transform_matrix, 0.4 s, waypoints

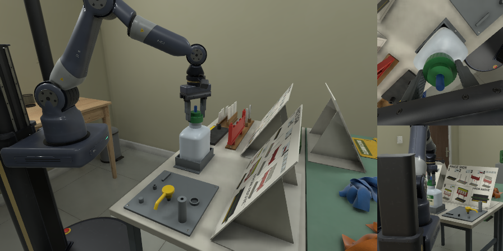R 566 19 199, -1 1 -100, -81 -59 0, 57. Camera 558 -749 450, -2 93 -35, 100 2 0
matrix: 0.588 -0.809 -0.005 0.566 -0.809 -0.588 0.008 0.019 -0.009 0.000 -1.000 0.199; gripper: 0.057

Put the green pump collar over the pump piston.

matrix: 0.588 -0.808 -0.004 0.565 -0.808 -0.589 0.009 0.019 -0.010 -0.002 -1.000 0.196; gripper: 0.073
